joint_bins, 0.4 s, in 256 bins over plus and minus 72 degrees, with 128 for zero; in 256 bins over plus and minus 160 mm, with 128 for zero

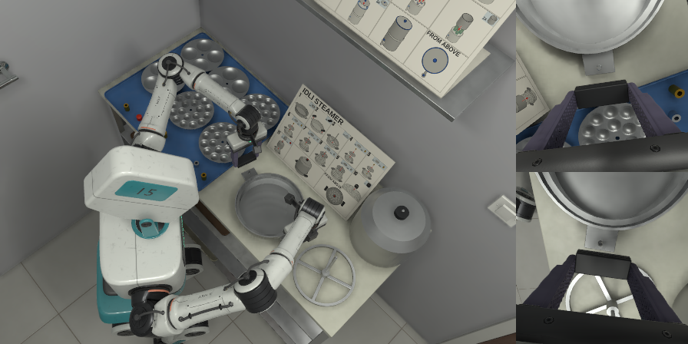R joints 123 3 -127 71 -46 73 -61, 515 -24 939, 0 0 -100, 93 37 0, 75. L joints 132 65 -122 118 -72 89 -20, 382 305 946, 0 0 -100, -93 -37 -1, 75. Torso joints 290. Base. Camera 214 -495 2394, 12 45 -88, 99 -15 6

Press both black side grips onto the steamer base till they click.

125 131 128 132 124 125 131 130 124 127 127 130 125 123 129 130 129 128 128 128
